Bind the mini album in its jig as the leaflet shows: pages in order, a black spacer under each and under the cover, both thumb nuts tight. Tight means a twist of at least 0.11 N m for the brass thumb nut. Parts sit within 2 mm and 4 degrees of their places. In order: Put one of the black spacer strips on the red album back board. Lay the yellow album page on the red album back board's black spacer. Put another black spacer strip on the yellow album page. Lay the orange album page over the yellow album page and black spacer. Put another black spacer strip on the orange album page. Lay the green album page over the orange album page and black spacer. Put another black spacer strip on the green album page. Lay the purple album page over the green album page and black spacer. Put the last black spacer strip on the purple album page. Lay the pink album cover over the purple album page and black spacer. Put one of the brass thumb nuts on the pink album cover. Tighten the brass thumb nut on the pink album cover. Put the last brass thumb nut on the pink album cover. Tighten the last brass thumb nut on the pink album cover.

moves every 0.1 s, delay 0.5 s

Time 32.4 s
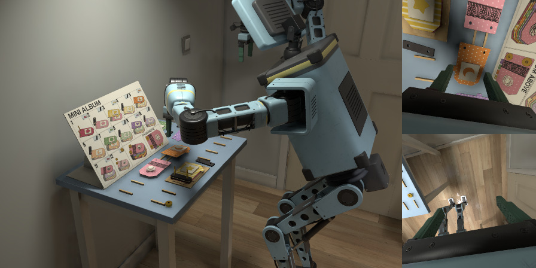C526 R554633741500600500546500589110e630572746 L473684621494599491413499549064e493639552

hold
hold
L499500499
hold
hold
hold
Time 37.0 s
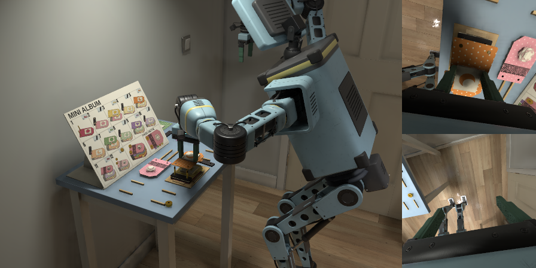C526 R554633741500600500546500589110e630572746 L487684578500600500411500546051e521633509

L500507500
hold
L500501500
hold
hold
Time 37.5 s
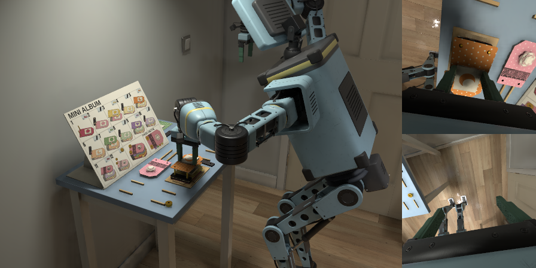C526 R554633741500600500546500589110e630572746 L486687577500600500411500545051e521633508

L500504500
L500509500
L500511500
L500510500
L500508500
L500506500500500500515
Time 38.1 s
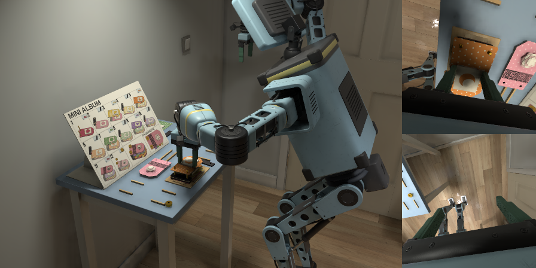C526 R554633741500600500546500589110e630572746 L486689577499600500411499545051e521633508

L500503500500500500511
hold
hold
hold
hold
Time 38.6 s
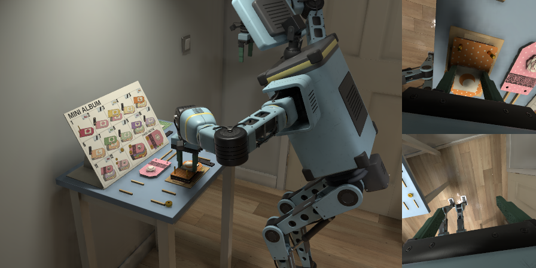C526 R554633741500600500546500589110e630572746 L486694577500600500411500545051e521634509

L500491500
L500482503500500500505
L499475515
L498474529500500500507e478498518
L497480544e467502532
L496488556500500500505e461506543
L497496561
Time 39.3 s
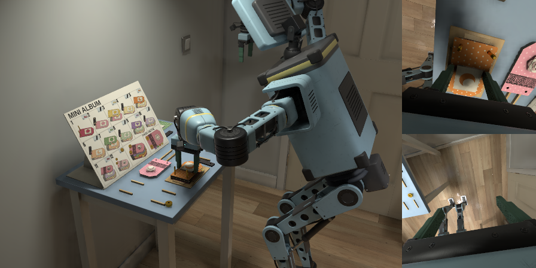C526 R554633741500600500546500589110e630572746 L486693577499600500411500545062e521634509

L497499561501499500506
L497500560
L497500561501500500505
L497501561e480502557
L497501561501500501503e484499559
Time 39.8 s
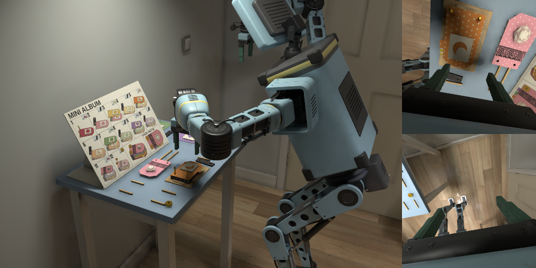C526 R554633741500600500546500589110e630572746 L485682595500600500411499545078e508635522

L496500560
L496500561
L496500561
L497501561
L496504560501499501500
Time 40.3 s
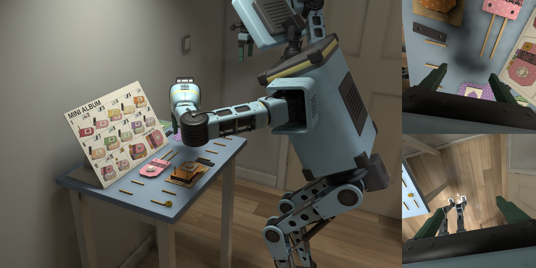C526 R554633741500600500546500589110e630571746 L483682628501600501411500545089e493639551

L496508559e512497557
L497514551e515500551
L497519541e516505541
L498521525e511507525
L498519511
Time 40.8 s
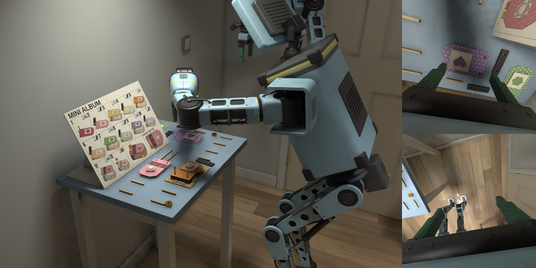C526 R554633741500600500546500589110e630572746 L481682660500600502410500545092e490639584

L498511503
hold
hold
L499507498
L499513497499500499500
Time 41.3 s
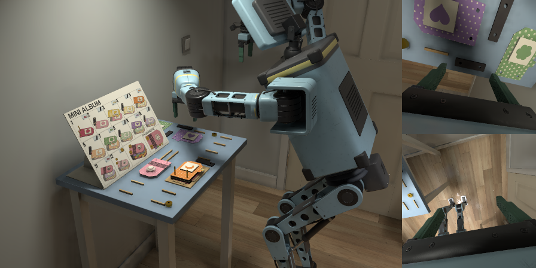C526 R554634741500600500546500589110e630572747 L480690684500600502410499544092e497640608

L499515498498501499500
L499513499
L500512500
L500510500
hold
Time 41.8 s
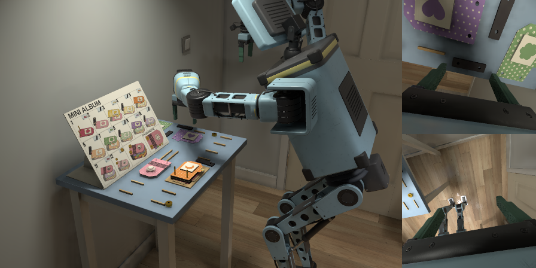C526 R554633741500600500546500589110e630572746 L480693685500600502410499544092e498641609

hold
L500500500500500500477
hold
hold
hold
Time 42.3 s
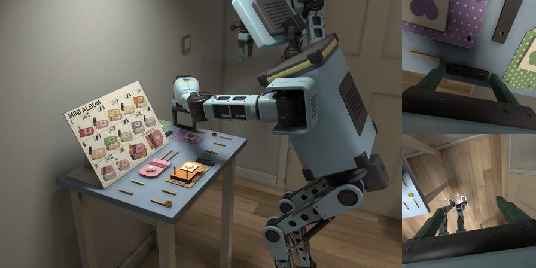C526 R554633741500600500546500589110e630572747 L479700685501600501410500544092e499645610

hold
hold
L500491500
L500481498
L500470490
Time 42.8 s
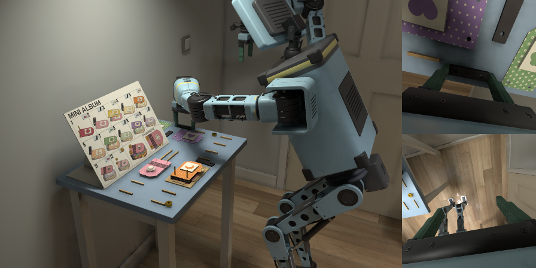C526 R554633741500600500546500589110e630572747 L479701685501600501410500544079e499645610

L500464479e488483478
L500467462e483485461
L502476447e482491447
L502488438
L501495436
L502500436
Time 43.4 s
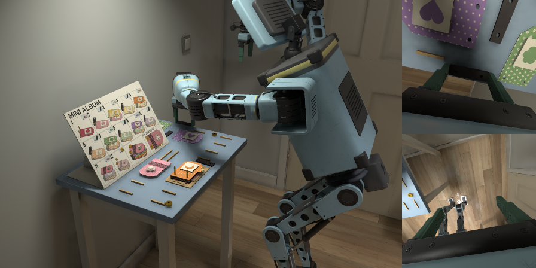C526 R554633741500600500546500589110e630572747 L479693683500600501410500545079e497642608

L502501436
L502501435e507500436
L502501435499501499500e512498437
L501500435e517497438
L501500436e521494441
